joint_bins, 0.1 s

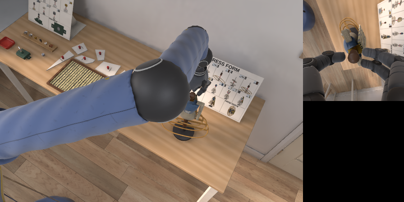R joints 34 123 -73 93 -55 24 140, 201 -1009 1132, 0 0 -100, 38 -93 0, 36, tips 0 -30 158, 15 29 160, -15 29 160. Torso joints 857. Base. Camera -327 -639 2087, 50 -17 -85, -32 -95 0

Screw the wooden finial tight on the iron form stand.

121 130 128 129 136 131 91 60 128 128 128 128 128 128 128 128 128 128 128 128 128
